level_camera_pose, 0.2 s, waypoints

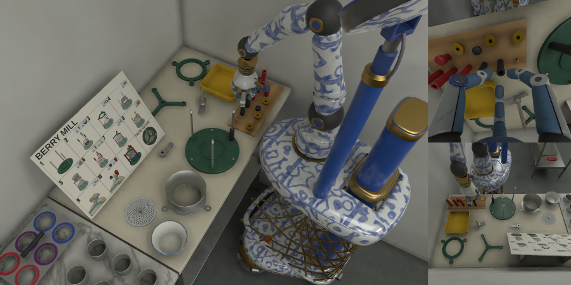R 120 1124 1000, 0 100 0, -94 0 -35, 31, tips 0 -24 147, 20 12 146, -21 12 147. Base. Camera 1222, 0 82 58, 100 -1 0
R530781500500600500406500465031t500500500i500500500m500500500 B500500500

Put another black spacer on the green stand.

R530783500500600500406500465031
